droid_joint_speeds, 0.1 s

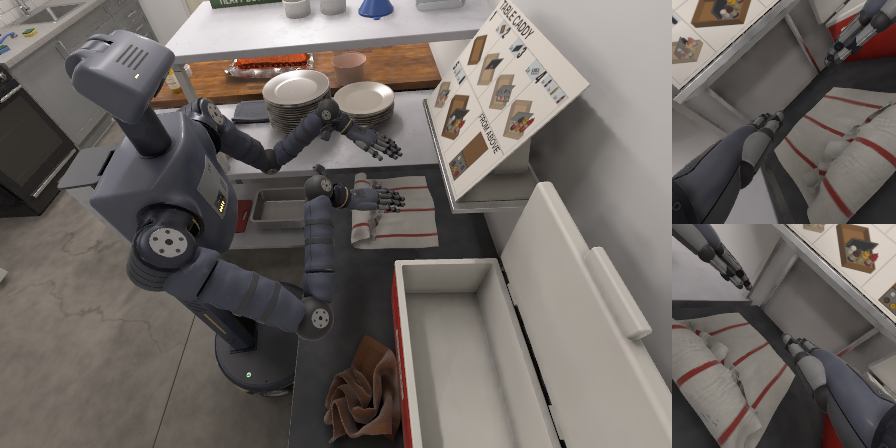R joints 51 17 -66 115 12 -94 62, 511 19 124, 20 3 -98, 96 17 20, 28, tips 59 103 74, 27 141 99, 4 150 105, -17 142 101, -39 120 88. L joints 20 24 3 113 41 -84 -12, 554 255 124, 18 -9 -98, -89 42 -20, 30, tips 56 -104 75, 27 -144 96, 4 -153 102, -18 -145 97, -40 -123 85. Torso joints 760. Base. Camera 407 -580 848, 0 62 -78, 99 -11 -9

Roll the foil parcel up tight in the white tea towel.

[-0.12, -0.03, -0.20, 0.05, -0.36, 0.05, 0.12, 0.69, 0.011, -0.004, -0.003, 0.000, 0.000, 0.000, 0.000, 0.000, 0.000, 0.000, 0.000, 0.000, 0.000, 0.000, 0.000, -0.34, -0.03, 0.12, 0.16, 0.09, 0.29, -0.19, 0.69, 0.000, 0.000, 0.000, 0.000, 0.000, 0.000, 0.000, 0.000, 0.000, 0.000, 0.000, 0.000, 0.000, 0.000, 0.000, 0.000, 0.000, 0.000, 0.00]
